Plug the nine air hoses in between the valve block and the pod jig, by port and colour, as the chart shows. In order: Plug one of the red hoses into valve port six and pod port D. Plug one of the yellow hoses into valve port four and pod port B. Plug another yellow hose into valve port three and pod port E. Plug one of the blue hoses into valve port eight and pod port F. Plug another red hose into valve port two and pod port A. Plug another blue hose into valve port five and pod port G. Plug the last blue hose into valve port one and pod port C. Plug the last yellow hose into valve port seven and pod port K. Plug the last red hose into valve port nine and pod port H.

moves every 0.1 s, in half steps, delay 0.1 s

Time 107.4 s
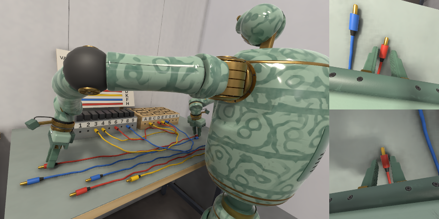C512 R569591494528593522564499423027e614512511 L415592372480597484437500578027e465503332

hold
hold
R501502499500500500474 L500502500500500500474
hold
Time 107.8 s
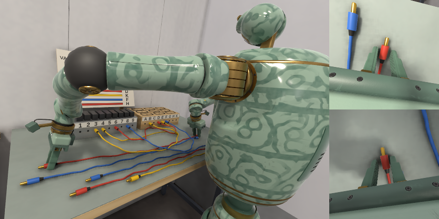C512 R569591494528593523564500423023e614512511 L415592372480597483437501578021e465502332

hold
hold
hold
R495490503 L499490501
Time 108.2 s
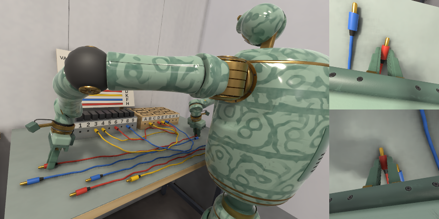C512 R570591494528593523564500423015e614512511 L415592372480597484437500578015e465503333

R491470508500498500500 L496472504501502501500
R479448511500488500500 L494448513501512501500
R463434518500474500500 L493432526500524500500
R449438518500466500500 L492436536499532501500
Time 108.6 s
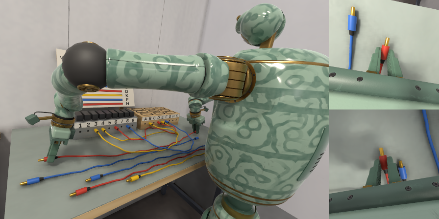C512 R565582497525593525571500429015e612506511 L414583375478597486444499583015e465500330

R443452516500462500500 L494452540497536500500
R442466510500462500500 L499468540499536499500
R442474505500462500500e470484492 L502474540500538500500
R442478499501462501500e467490489 L505478539500538500500
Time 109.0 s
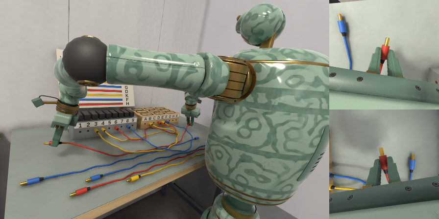C512 R553574499518593531588499452015e605499510 L413575384475597492469500595015e465498331

R440482495501460501500 L509482541500536500500
R440486492500460500500 L509486541500536500500
R441488491500462500500 L509488541500536500500
R441490488501462501500 L512490540500538500500
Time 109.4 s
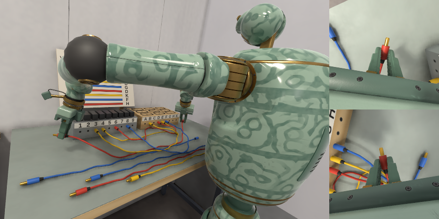C512 R540571498508593535598499479015e597497507 L415572393474597498495500600015e464498334

R440494486501462501500 L515494540501538501500
R440496484499462501500 L516496542501536501500e496494513
R439496481499460501500 L516496542501536499500
R439498481500460500500 L516496542500538500500
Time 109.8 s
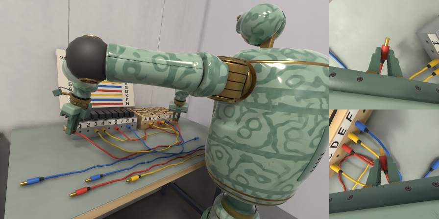C512 R527570495497593536600500508015e590496503 L418571402475597506523500597015e464497336

R439500481500462500500 L518500540500536500500
R438502477500462500500 L519502541500536500500
R438504477501462501500 L521504543500538500500
R438506477501460501500 L519508544500538500500
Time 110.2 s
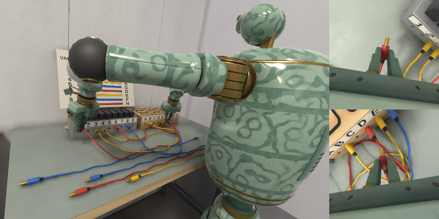C512 R513571490488593534593499535015e583497498 L422572411477597513549500587015e463498340

R436508475499460501500e470522476 L518510546500536500500
R431516476499462501500 L518516549500536500500
R425526476500462500500 L519526554500536500500
R431534484501472501500 L511536553500528500500
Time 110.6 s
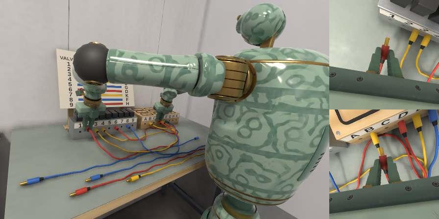C512 R498575485479594528579499561015e575502491 L426575421482597518571500571015e462500347

R445542496500486503500 L501544547501514501500
R465540506 L495540533
R482532508 L492530517
R493518507501500501500 L495516506
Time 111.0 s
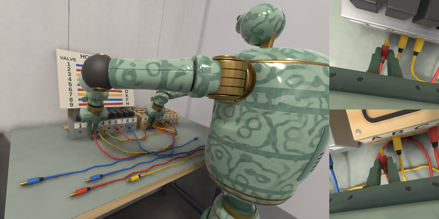C512 R489583486476593527575500566015e570509484 L425584429483597519575500566015e462505356

L499506501
R501500501
hold
hold
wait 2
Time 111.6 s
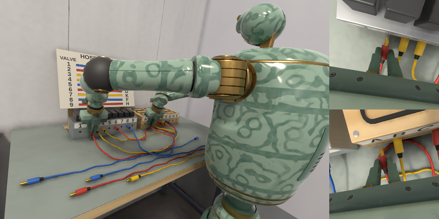C512 R489584486476593527575500566015e569510484 L425585429482596520575500566015e462506357

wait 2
R500498500 L500498500
R496498502 L497498500
R493498505 L496498502
R493500505 L495498503
R493500505 L495498506
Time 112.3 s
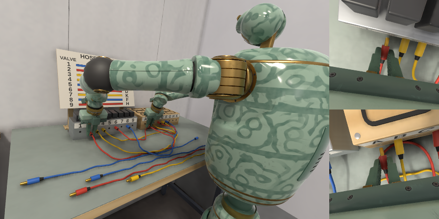C512 R488584487476593527575500566015e569510483 L424585429483596520575500566015e462506357

R493498507 L495498506
R493498507 L495498509
R493498507 L495498509
R493500507 L492498509
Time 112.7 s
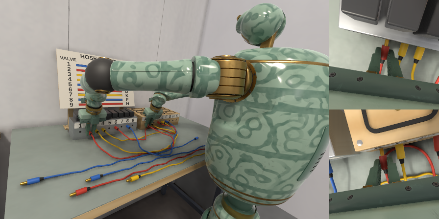C512 R486584488476593527575500566015e568511481 L422585431483597519575500566015e462506360

R492498509 L492498509
R491498510 L491498510
R489498512 L491498510
R489498512 L489498512
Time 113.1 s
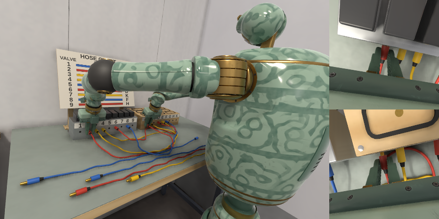C512 R485584490477594527575500566015e567511479 L421585432483597519575500566015e462507362

R487498515 L487498515
R485500516 L485498516
hold
hold
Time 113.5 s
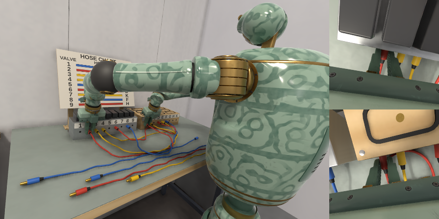C512 R484584491477594526575500566015e566512478 L420585433483597518575500566015e463507364

R496498504 L497498503
R500498497 L503498497
R501498496501500501500
L503498497
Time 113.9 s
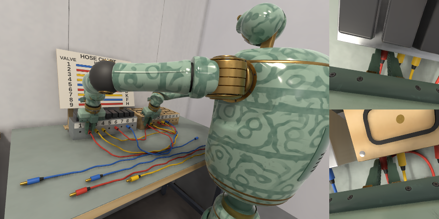C512 R484584491476593527575500566015e566511479 L420585433483597519575500566015e462507362

R501498499
hold
R501498499500500500514 L503498500500502500515
R501498499500500500512 L503498497500502500512e499492501
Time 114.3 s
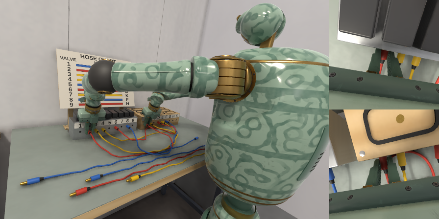C512 R484584491477593527575500566015e566511479 L420585433483597520575500566019e462507362

L503498497500500500500
hold
R500496500 L501496501
R503480497 L503478497
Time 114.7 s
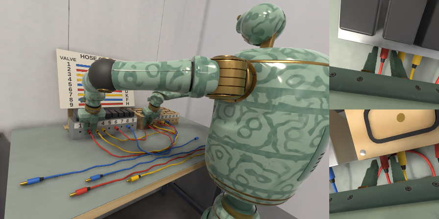C512 R484584490476593527575500566027e566511479 L421585433483597520575500566027e462506362

R508462494500502500500 L507458490500498500500
R526446489500508500500 L508442470500488500500
R543440482499518501500 L512440454500478500500
R552452484497528500500 L508456446500470500500
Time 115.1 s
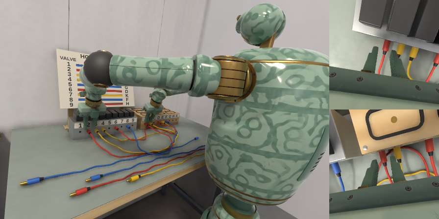C512 R489574488478593528579500561027e570503485 L422574427481596518570500572027e461500354

R555472487496534499500e523478528 L507474444500464500500
R555486490496536499500 L501488445500462497500
R556490491496536499500 L500492446500462497500
R558492493497536500500 L500492443499462499500
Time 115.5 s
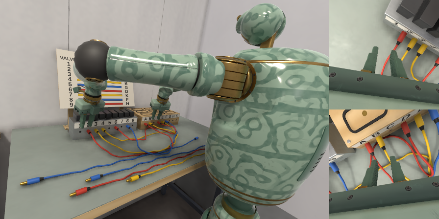C512 R501569486485594531592502539027e575499491 L423570416477597513548500588027e462497344

R559496491497536500500 L500494441500460500500
R560498492496536499500 L498498439500460500500
R562498494496536499500 L498498439499462499500
R566500495496536499500 L497500438499462499500
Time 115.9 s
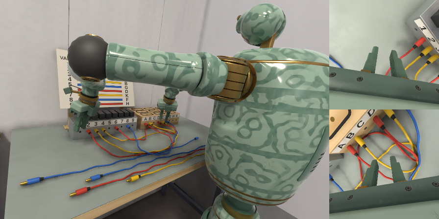C512 R513568484493595532599502514027e580497496 L422569403475597505520500598027e464496336

R569502495496536499500 L495500437500462500500
R569502495496536499500 L495502434500462500500
R569504495496536499500 L495502431500462500500
R573506496497536497500 L493504430499462499500
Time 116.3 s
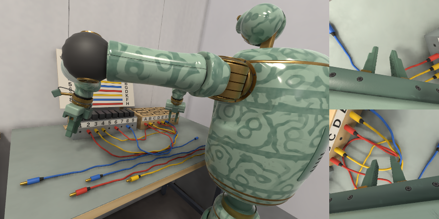C512 R527569483501595530599502488027e587496501 L421570389474597498492500600027e466497328

R576508496497538497500e544514526 L493504427499462499500
R579508496496538499500 L493506427500462500500
R579510496496536499500 L493508424500462500500
R583514497497536500500 L493512421500462500500
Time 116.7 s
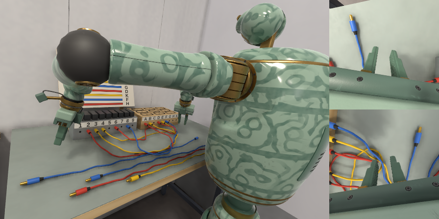C512 R544570483509596526593501462027e597499507 L419571373476597491464500593027e470497320

R585518498497536500500 L491518420500462500500
R588528498497536497500 L490528416500462500500
R583538497497532497500 L490534418499464499500
R558538498499522499500 L493534442497474500500
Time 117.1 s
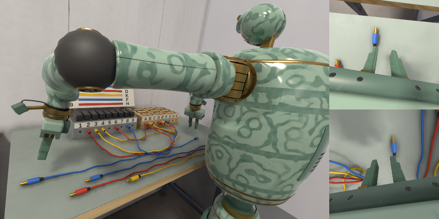C512 R562576482516596521580500440027e609504511 L417577356480597484440500580027e473499314

R528530498499510499500 L496528472499488501500
R508516500 L498518490
hold
R501500501500500500500
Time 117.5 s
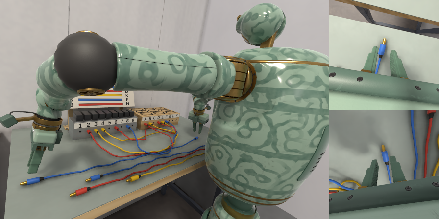C512 R565580482517597520577499437027e612507511 L416581352480597483436500577027e473499314

hold
hold
hold
R503516500 L504514501
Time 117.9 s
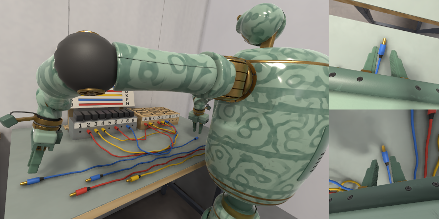C512 R565580482517597520577499437027e612507511 L417581352480596483436500577027e473499314

R506534500 L507532501500502500500
R506548500 L506546503
R503550500 L503548503503502500500
R501538501 L503538500
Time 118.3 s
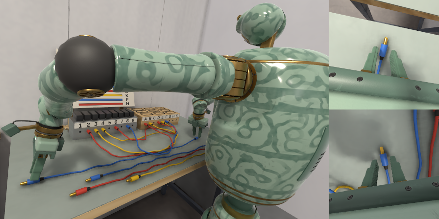C512 R566589482517596520577499437027e612512510 L418590353480597484437500577027e472501316

R503520500 L501522499
R501508499500500503500
R500502500
hold
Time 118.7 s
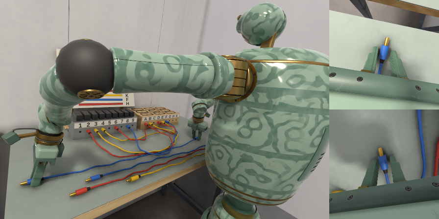C512 R566591482516597520577500436027e613514510 L418592353480597484437500578027e471501317

hold
R500502500500500500473 L501502499500500500473
hold
L497502503
hold
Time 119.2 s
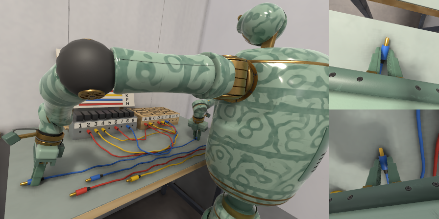C512 R567591482517597520577500436015e613514510 L418592352480597484437500578015e471501317

R497492503 L497492503
R495476506501498501500 L495474506500502500500
R485454516500492500500 L491452522500510500500
R472436531500482500500 L487434545500522500500
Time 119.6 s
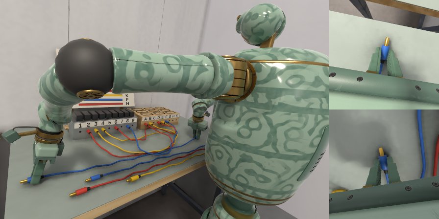C512 R565588483516597520578500438015e613510511 L417589354480597484438500579015e472501316

R464438543501472499500e496456507 L485436562499532501500e490482520
R460450545501468499500 L491450570499536501500
R463464542500466500500 L498462571500538500500
R465470539500466500500 L507472570500538500500
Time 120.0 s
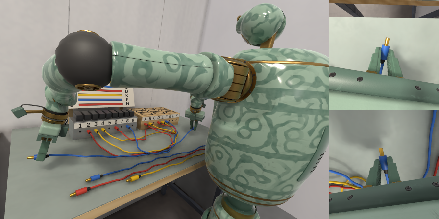C512 R558577492512597523589500455015e612502512 L415577367476597489458500591015e469498321

R468476536500466500500 L513478573500538500500
R471482533500466500500 L515482573500538500500
R472486531501464501500 L520486574500538500500
R473488530501464501500 L524488572500538500500
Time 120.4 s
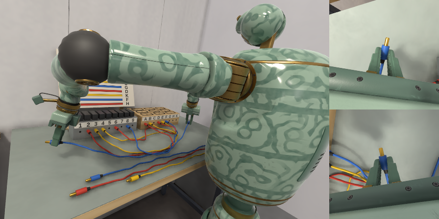C512 R551572499506597525598500479015e611498512 L417573382475597496485500599015e467497327

R475488528501466499500 L528490571500538500500
R476492524501466499500 L529492572501536501500
R476494524500466500500 L531494573501536501500
R477496525500466500500 L535496572501538499500
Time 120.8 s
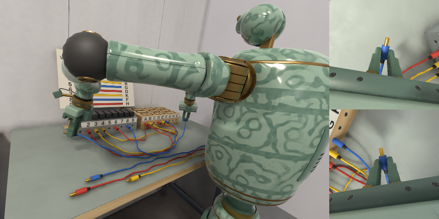C512 R545571505499597526600499505015e611496512 L423571398474596503513500599015e464496334

R480498522500466500500 L537498573501538499500
R480500520501466501500 L539500573500538500500e491492543
R480502520501466501500 L539504573500538500500
R481504521500466500500 L541504574500538500500
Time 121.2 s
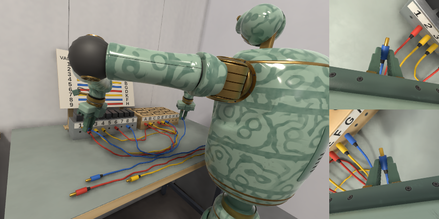C512 R540570510492597525595500530015e611495512 L431571414476597510540500592015e462496343

R481506521500466500500 L544508574500536500500
R480508520500466500500 L544510574500536500500
R479516521500466500500 L543516578500536500500
R476526524500466500500 L544526585501536501500
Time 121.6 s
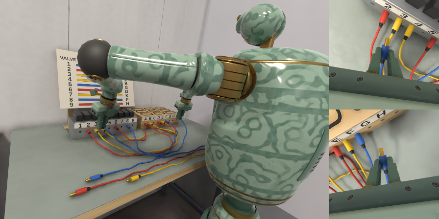C512 R536572514487597522585500553015e611497512 L440573430480597516563500577015e461498355

R476536527500472500500 L535536577501528501500
R477544525 L519542560
R481540521501496501500 L504538538
R487530512 L495530520503500500500
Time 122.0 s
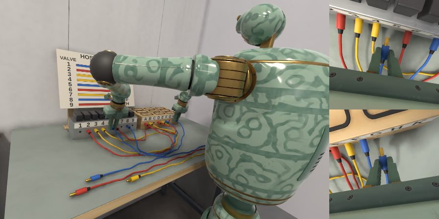C512 R531581520483597519575500566015e607502510 L446581445483597519575500566015e463503368

R495516506 L495518509
R499506501 L497506503500500500500
hold
hold
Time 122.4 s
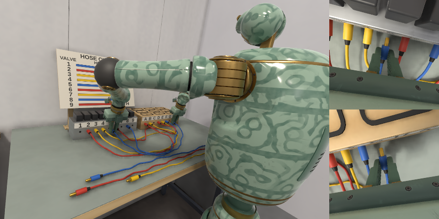C512 R529584521483596520575500566015e606504510 L445585447483597519575500566015e463505369

hold
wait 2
R499498501 L499498501
R495498506 L497498503
R493498507 L496498504
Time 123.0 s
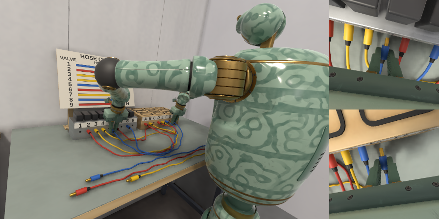C512 R529584522483597520575500566015e605504510 L444585447483597519575500566015e463505370

R493498507 L495498503
R493498507 L495498506
R493498507 L493500507
R493498507 L492500509
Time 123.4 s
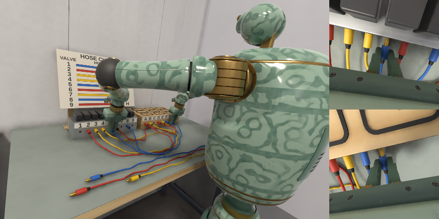C512 R527584524483597520575500566015e603504509 L443585448483597519575500566015e464505371

R493498507 L492498509
R491498510 L492498509
R491496510 L491498510
R491496513 L491498510
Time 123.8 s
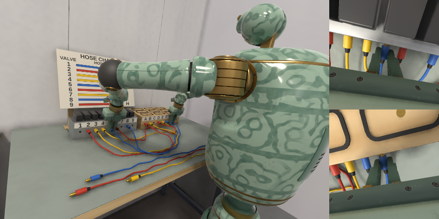C512 R526584525483597519575500566015e602505508 L442585450483597519575500566015e464506373

R491498513 L491498510
R488498513 L488498513
R487498515 L485498516
R487498518 L485498516
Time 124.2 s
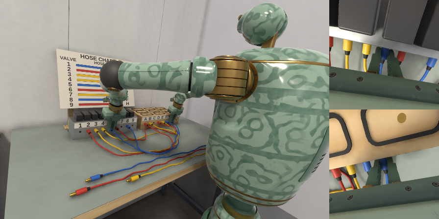C512 R525584526484597519575500566015e600505508 L441585451484597518575500566015e465506375

Le500494506
hold
hold
hold
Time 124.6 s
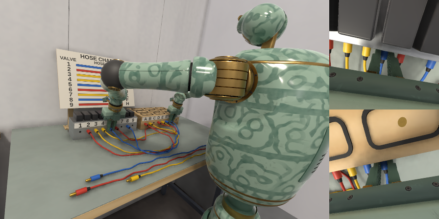C512 R525584526484597518575500566015e600506508 L441585451484597518575500566015e465506376

R496498504 L496500504
R500498500 L501500499
R501498499 L503500497
R501498499
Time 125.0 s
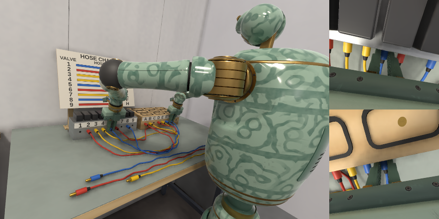C512 R525584526483597519575500566015e601505508 L441585451483597519575500566015e464505374

hold
hold
R501498499500500500515 L503498497500500500514
R501498499500500500512 L503498497500500500512
L501498499
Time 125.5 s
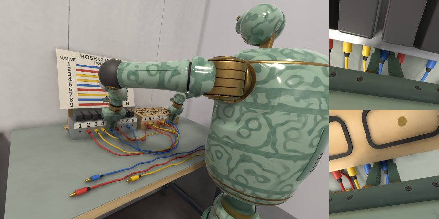C512 R525584526483597519575500566030e601505508 L441585451483597519575500566028e464505374

hold
R501490499 L501488499
R504474496 L504470496
R515454489500504500500 L509452481500494500500
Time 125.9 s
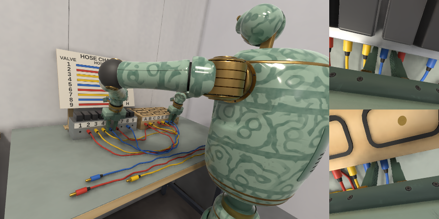C512 R525583526483597519575500566027e602503509 L441583451483597519575500566027e464504373

R531442480500510500500 L518440462500486500500
R543444476499520501500 L520446448500476500500
R548462476497528500500 L518464447500468500500
R548480479496532499500 L515482447499464499500
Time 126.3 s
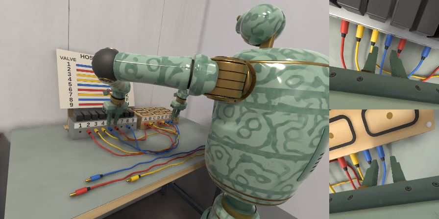C512 R532572522484596521582501558027e610496511 L444572442480596517566500575027e462497363

R550488480496532499500e536496508 L513490447499464499500
R551492479497534500500 L511492446500464500500
R553494477497534500500 L514494443500462500500
R554496479496532499500 L514496443499462499500
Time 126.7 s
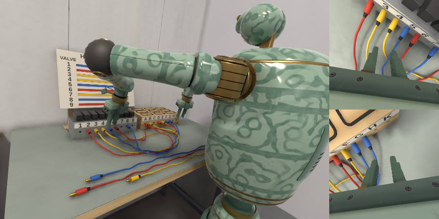C512 R542569517490597522593502536027e617495513 L447570431476596512544500590027e461494355

R554496481496532499500 L512498441499464499500
R556498480497532500500 L512498441500464500500e502488462
R558498480497532500500 L512498438500464500500e504488463
R561500480496534499500 L512500436499462499500
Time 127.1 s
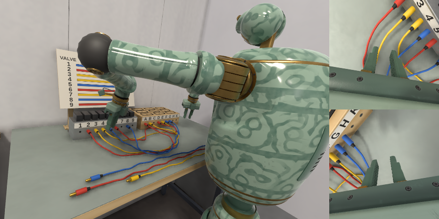C512 R554569513495597522599502513027e626495514 L450570419474596505518500598027e462492347

R561500480496534499500 L511500434499462499500
R561504480496532499500 L512502433499464499500
R561504480497532500500 L512504433500464500500
R565504478497532500500 L512506430500464500500
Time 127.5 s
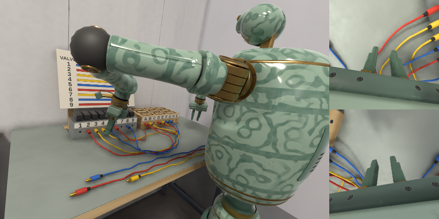C512 R567569509500598520599502489027e635495514 L452570405474597498490500600027e464492337

R568504478497532500500 L512506427499464499500
R571506478496532499500 L513506426499464499500
R571510478496532499500 L513508426500462500500
R574512477499534499500 L513512423500462500500
